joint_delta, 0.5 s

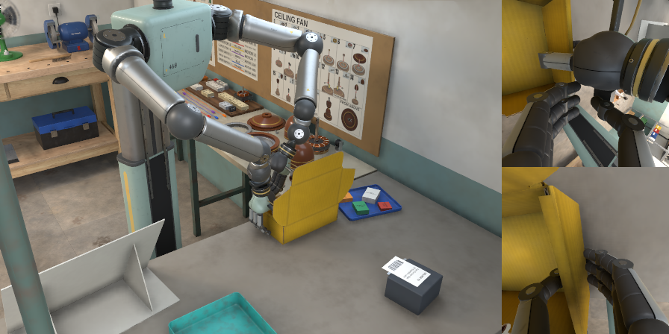R joints 70 11 -116 77 -49 -12 -95, 484 -8 825, 5 12 -99, -33 -94 -13, 18, tips 0 -28 145, 23 6 147, 0 7 147, -23 9 147. L joints 79 32 -118 94 -34 19 -141, 437 28 934, -24 -57 -79, -31 -73 62, 15, tips 0 17 145, 23 -16 146, 0 -16 146, -23 -16 147. Torso joints 902. Base. Camera 1298 -1147 1834, -53 69 -48, 79 61 0

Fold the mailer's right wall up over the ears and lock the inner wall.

R501501501502499500501482t500524491i500487494m500486493r500489495 L500500500500500500500501t500501500i500501500m500501500r500500500 B500500500
